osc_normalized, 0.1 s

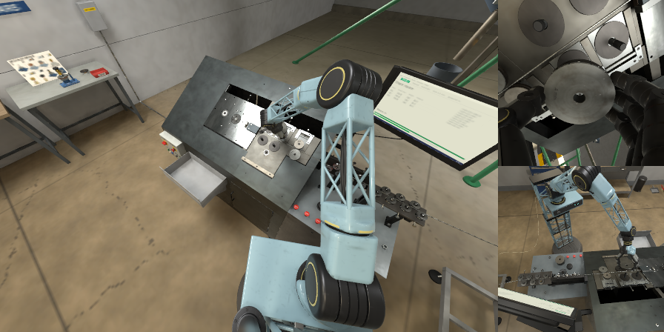R 925 161 1201, 64 -28 -71, 72 53 45, 98, tips 0 -63 176, 30 50 178, 0 58 178, -30 49 178. Base. Camera 15 217 1940, 60 10 -80, 16 -99 0

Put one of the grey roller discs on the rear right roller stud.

[0.013, 0.002, -0.018, -0.025, 0.006, -0.011, -0.09, 0.000, 0.000, 0.000, 0.000, 0.000, 0.000, 0.000, 0.000, 0.000, 0.000, 0.000, 0.000, 0.000, 0.000, 0.000]
